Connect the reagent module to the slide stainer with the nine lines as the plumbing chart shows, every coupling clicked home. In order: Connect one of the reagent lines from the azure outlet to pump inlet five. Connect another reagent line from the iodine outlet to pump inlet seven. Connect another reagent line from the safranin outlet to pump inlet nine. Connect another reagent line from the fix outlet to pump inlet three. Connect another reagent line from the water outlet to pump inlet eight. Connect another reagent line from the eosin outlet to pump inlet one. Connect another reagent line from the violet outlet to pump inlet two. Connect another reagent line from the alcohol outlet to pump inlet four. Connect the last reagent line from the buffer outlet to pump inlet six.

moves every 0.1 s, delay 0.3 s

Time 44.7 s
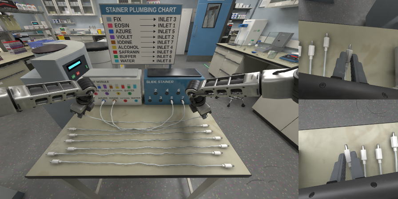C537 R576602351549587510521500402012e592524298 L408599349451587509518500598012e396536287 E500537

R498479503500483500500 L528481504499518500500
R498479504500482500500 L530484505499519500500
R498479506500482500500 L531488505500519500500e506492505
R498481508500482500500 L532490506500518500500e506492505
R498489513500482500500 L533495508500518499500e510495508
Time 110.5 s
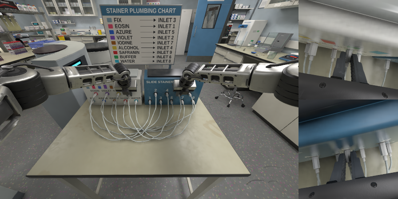C537 R546590385500587549600500502012e586525302 L469590384499588548600500501012e424530304 E500537

R500500499 L499500499
R500500498 L499500498
hold
hold
R500499499500500500511 L499499499500500500511
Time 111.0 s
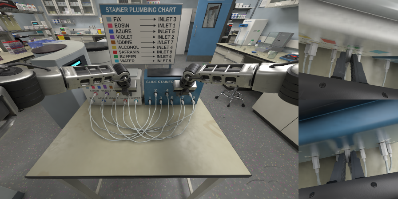C537 R546590384499586550600500502012e588525300 L469590383499587550600500501012e422529302 E500537

hold
hold
hold
R500499499 L500499499
R500491495 L500490495
R499483491 L499480490
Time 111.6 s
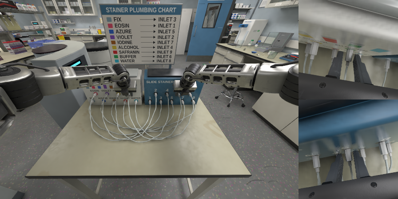C537 R546590384499586550600500502023e588525300 L469590383500587550600500501023e422529302 E500537

R494481486 L495470483
R487486482 L489465477500500500540
R481496483e497490500 L479465473500500500540
R480507488 L471468471499500500535
R486518498 L466473472
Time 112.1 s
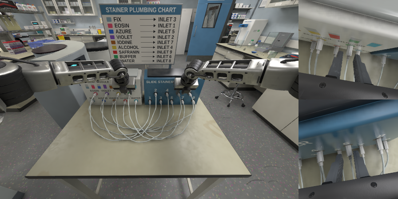C537 R545584380499586551600500502023e591521298 L468582378500586550600500501023e417525300 E500537

R494525508 L465478474
R499528513 L467484478
R499528514 L471488481
R500526513 L478492486
R500524512 L484495490
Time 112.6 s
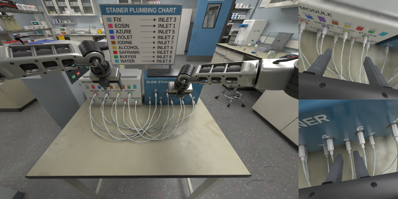C537 R538589377499586550600500502023e587522300 L453565363500586550600500501070e399517288 E500537

R500519510 L492497495
R500513507
R500506503
hold
hold
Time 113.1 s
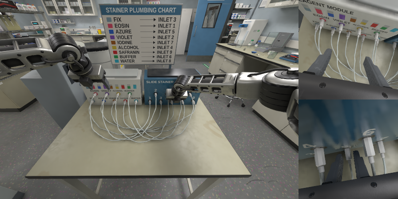C537 R537603383499587550600500502023e581531303 L443561356500587550600500501070e390517279 E500537

R500500500500500500477
hold
hold
hold
hold
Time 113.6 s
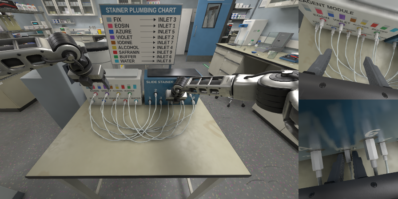C537 R537604384499586550600500502013e580532304 L443561356500587550600500501070e390517279 E500537

hold
R500500503
R500500507
R500500509
R500500511
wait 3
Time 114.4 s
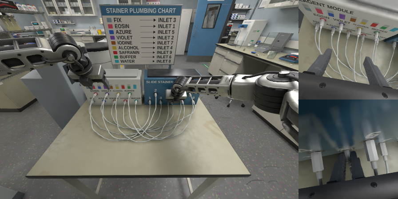C537 R537604385499587549600500502012e579533304 L443561356500587550600500501070e390517280 E500537

R501500505
R501500500
R500500498
hold
hold
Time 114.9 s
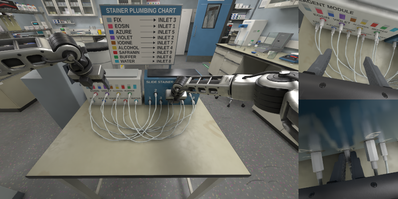C537 R537604384499587549600500502012e579532304 L443561356500587550600500501070e390517280 E500537

R500500499500500500511
hold
hold
hold
R500498499
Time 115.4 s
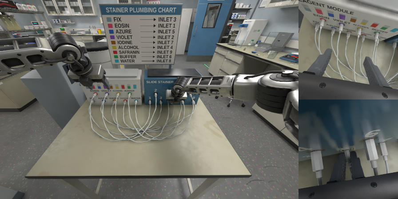C537 R537604384499586551600500502023e580532303 L443561356500587550600500501070e390517279 E500537

R500490495
R500480490
R500468485
R500460480
R500455477
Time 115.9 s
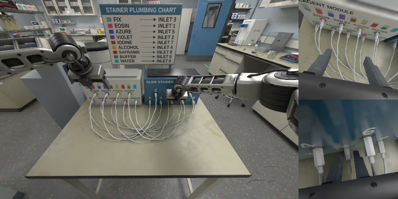C537 R537601382499586551600500502023e581531303 L443561356500587550600500501070e390517279 E500537

R500454475499500500540e515470487
R500455474499500500540
R500458474499500500540
R500464475499500500514
R500471478
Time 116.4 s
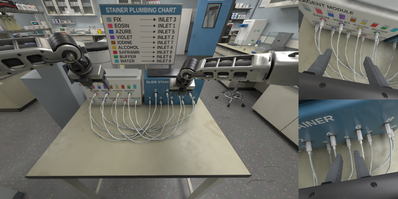C537 R537578370499586551600500502041e590517297 L443561356500587550600500501070e390517279 E500537

R500479483
R500486487500500500500
R500493493
hold
hold
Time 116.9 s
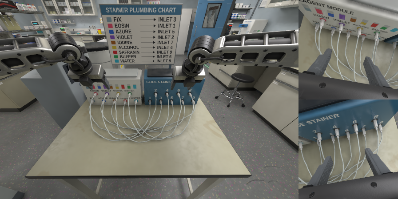C537 R538562359499586550600500502070e597507291 L443561356500587550600500501070e390517279 E500537

hold
hold
hold
hold
hold
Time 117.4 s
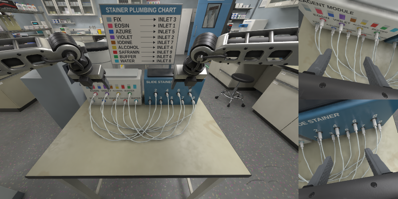C537 R538561358499586550600500502070e598507290 L443561356500587550600500501070e390517279 E500537

hold
hold
hold
hold
hold
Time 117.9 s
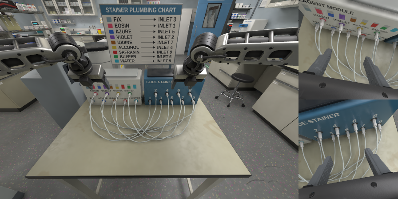C537 R538561358499586550600500502070e598507290 L443561356500587550600500501070e390517279 E500537

done
